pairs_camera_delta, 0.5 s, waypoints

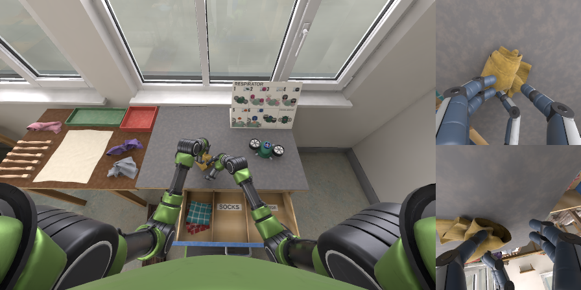R -57 143 870, -65 48 59, -4 76 -65, 70, tips 0 -44 146, 12 43 147, -12 43 147. L -78 64 883, 4 48 88, 51 -76 39, 40, tips 0 29 145, 12 -28 146, -12 -28 146. Base. Head 0 57. Camera 1601, 0 -54 -84

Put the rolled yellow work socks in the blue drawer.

R: position x=+0 y=+0 z=+0 rotation rx=-0.2 ry=+0.0 rz=+0.0 grip=+1 thumb thumb_x=+0 thumb_y=+0 thumb_z=-1 index index_x=+0 index_y=+0 index_z=+0 middle middle_x=+0 middle_y=+0 middle_z=+0 | L: position x=-6 y=-1 z=-17 rotation rx=+12.4 ry=+5.7 rz=-4.2 grip=+1 thumb thumb_x=+0 thumb_y=+0 thumb_z=+0 index index_x=+0 index_y=+0 index_z=+0 middle middle_x=+0 middle_y=+0 middle_z=+0 | base forward=+0 left=+0 turn_left=+0.0
